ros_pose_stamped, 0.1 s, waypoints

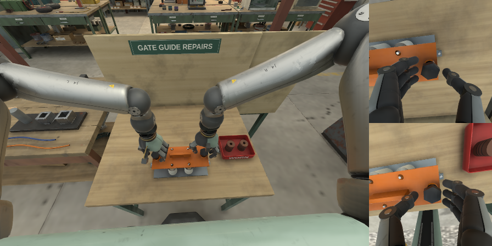R 419 -109 966, 0 1 -100, -8 -100 -1, 51, tips 0 -35 145, 23 33 146, 0 34 147, -23 33 147. L 418 112 967, 0 1 -100, 19 98 1, 50, tips 0 35 145, 23 -33 147, 0 -33 147, -23 -33 146. Base. Camera 132 -4 1522, 64 -4 -77, -6 -100 0
right_pose: {position: {x: 0.4193, y: -0.1086, z: 0.9663}, orientation: {x: -0.999, y: 0.039, z: 0.002, w: 0.003}}
right_gripper: {position: 0.0510}
right_thumb: {thumb_x: 0.0000, thumb_y: -0.0351, thumb_z: 0.1450}
right_index: {index_x: 0.0230, index_y: 0.0330, index_z: 0.1463}
right_middle: {middle_x: 0.0000, middle_y: 0.0335, middle_z: 0.1470}
right_ring: {ring_x: -0.0230, ring_y: 0.0328, ring_z: 0.1467}
left_pose: {position: {x: 0.4180, y: 0.1124, z: 0.9668}, orientation: {x: 0.098, y: 0.995, z: 0.005, w: 0.001}}
left_gripper: {position: 0.0501}
left_thumb: {thumb_x: 0.0000, thumb_y: 0.0348, thumb_z: 0.1450}
left_index: {index_x: 0.0230, index_y: -0.0326, index_z: 0.1467}
left_middle: {middle_x: 0.0000, middle_y: -0.0330, middle_z: 0.1469}
left_ring: {ring_x: -0.0230, ring_y: -0.0326, ring_z: 0.1464}
base: {forward: 0.0000, left: 0.0000, turn_left: 0.000}

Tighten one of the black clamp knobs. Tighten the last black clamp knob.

right_pose: {position: {x: 0.4180, y: -0.1094, z: 0.9660}, orientation: {x: -0.957, y: -0.289, z: 0.003, w: 0.001}}
right_gripper: {position: 0.0503}
right_thumb: {thumb_x: 0.0000, thumb_y: -0.0353, thumb_z: 0.1449}
right_index: {index_x: 0.0230, index_y: 0.0333, index_z: 0.1463}
right_middle: {middle_x: 0.0000, middle_y: 0.0337, middle_z: 0.1470}
right_ring: {ring_x: -0.0230, ring_y: 0.0323, ring_z: 0.1468}
left_pose: {position: {x: 0.4174, y: 0.1119, z: 0.9668}, orientation: {x: -0.233, y: 0.972, z: 0.002, w: 0.000}}
left_gripper: {position: 0.0500}
left_thumb: {thumb_x: 0.0000, thumb_y: 0.0354, thumb_z: 0.1455}
left_index: {index_x: 0.0230, index_y: -0.0310, index_z: 0.1464}
left_middle: {middle_x: 0.0000, middle_y: -0.0326, middle_z: 0.1468}
left_ring: {ring_x: -0.0230, ring_y: -0.0324, ring_z: 0.1465}
